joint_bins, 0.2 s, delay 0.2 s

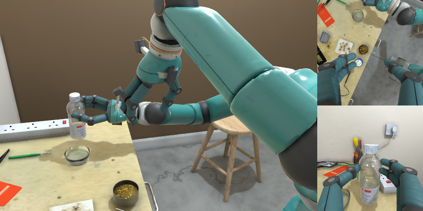R joints 51 51 -7 114 -19 -49 147, 698 -338 121, 98 -16 8, -17 -98 9, 42, tips 0 -29 145, 12 32 147, -12 28 146. L joints 145 39 -65 74 -76 96 -86, 540 -67 249, 13 -25 -96, -93 -36 -3, 64, tips 0 41 146, 12 -40 146, -12 -40 147. Torso joints 261. Camera 657 461 549, -22 -85 -47, -97 24 2

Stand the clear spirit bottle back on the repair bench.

129 125 128 123 124 133 129 54 128 128 128 128 128 128 128 128 128 128 128 128 128 128 128 128 132 128 128 128 128 128 128 128 128 128 128
